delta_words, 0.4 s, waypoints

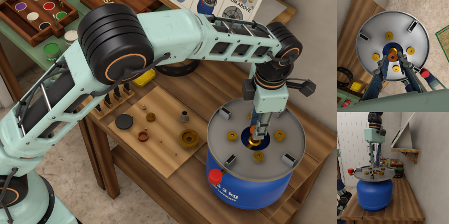R 193 947 611, -1 100 0, 8 0 -100, 28. Camera 1214, -2 82 57, 100 2 0

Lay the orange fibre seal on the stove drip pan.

R right 1 down 10 tipaway 0 close 28
